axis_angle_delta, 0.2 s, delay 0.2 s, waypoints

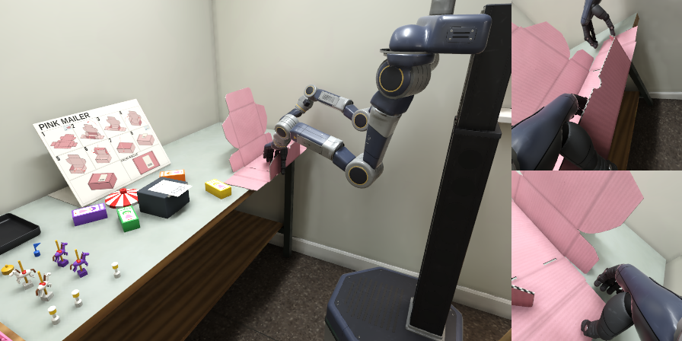R 613 -273 814, -5 13 -99, 94 35 0, 61, tips 15 10 125, 21 87 126, 4 86 125, -12 87 122, -28 89 109. L 516 28 793, 6 -4 -100, -70 71 -7, 96, tips 15 8 123, 21 -106 124, 4 -107 125, -12 -107 122, -28 -103 103. Base. Camera -26 1152 1324, 46 -79 -41, -87 -49 -2

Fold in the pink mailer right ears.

right position: 0.2 0.0 -0.1; rotation: -0.26 0.27 -0.93 0.3; gripper: 6.3; thumb: 0.0 -0.3 0.0; index: 0.0 -0.1 0.0; middle: 0.0 0.0 0.0; ring: 0.0 0.0 0.0; little: 0.0 -0.1 0.0
left position: -0.5 0.2 -1.4; rotation: 0.54 0.83 -0.11 3.7; gripper: 8.5; thumb: 0.0 -0.1 0.0; index: 0.0 0.1 0.0; middle: 0.0 1.1 0.3; little: 0.0 -0.2 0.0
base: 0.0 0.0 0.0
